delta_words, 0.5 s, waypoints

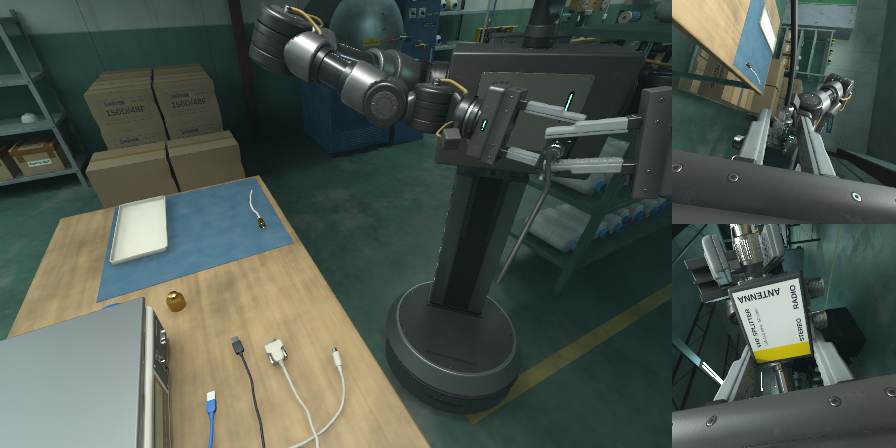R 321 172 438, 76 7 -64, -12 99 -3, 55. L 267 155 371, -83 25 50, -14 -96 25, 29. Camera 513, -2 57 82, 100 3 0

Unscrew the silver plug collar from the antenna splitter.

R up 1 tipaway 0 close 10 L down 5 tipaway 39 cw 6 tipleft 45
